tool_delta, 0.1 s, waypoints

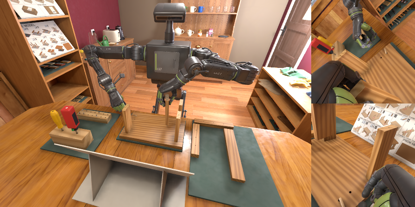R -174 542 744, 47 88 5, 24 -7 -97, 1, tips 18 34 105, 19 57 106, 7 43 73, -10 41 65, -21 39 59. L 55 415 630, -2 100 -8, 97 0 -23, 11, tips 18 -34 124, 22 -61 126, 3 -58 126, -12 -56 122, -28 -54 109. Base. Camera 1397, 0 56 83, 100 0 0

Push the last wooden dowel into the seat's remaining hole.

R507500507494502515506t500497501i499506502m499500501r500500501l500500501 L499501499500500499490t498466483i497525489m501512494r501504498l500500500 B501500500
